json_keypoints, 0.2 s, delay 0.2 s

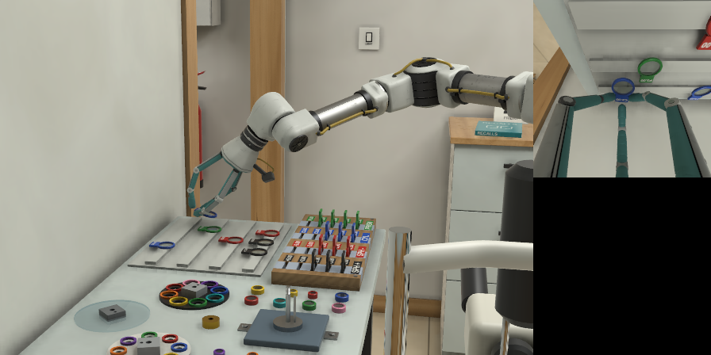R 859 -241 51, 62 3 -78, 34 89 31, 19, tips 0 -19 199, 15 10 199, -9 5 198. Base. Camera 244 1353 542, 26 -93 -24, -96 -27 0
{"arm": {"points": [783.8, -244.6, 144.9, 852.0, -258.6, 45.3, 865.4, -223.8, 57.3], "thumb": [0.0, -19.4, 199.2], "index": [14.5, 10.2, 199.5], "middle": [-9.4, 5.3, 198.2]}, "base": [0.0, 0.0, 0.000]}

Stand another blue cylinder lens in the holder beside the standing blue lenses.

{"arm": {"points": [670.7, -203.2, 140.6, 751.4, -208.8, 51.1, 758.8, -187.2, 59.7], "thumb": [0.0, -15.5, 198.3], "index": [11.5, 3.2, 197.5], "middle": [-9.3, 5.4, 198.2]}, "base": [0.0, 0.2, 0.000]}
